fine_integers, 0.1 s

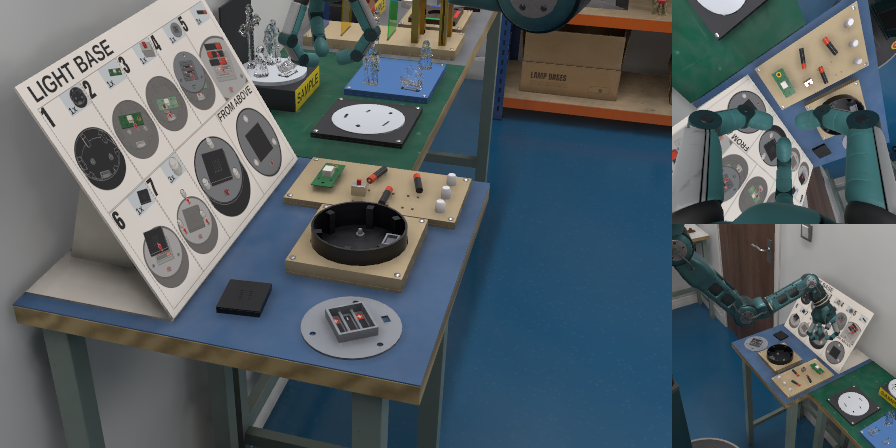R 487 -298 1008, 0 0 -100, -20 98 0, 29, tips 0 -23 137, 20 11 137, -20 11 137. Base. Camera 485 824 1424, -1 -86 -51, -100 1 0
48657,-29822,100841,3218,-31230,-32,2883,0,-2263,13653,1972,1139,13681,-1970,1137,13682,0,0,0

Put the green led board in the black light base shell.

48665,-29834,99123,3217,-31229,-28,2872,0,-2248,13648,2020,1157,13617,-2018,1156,13618,-12,0,-1
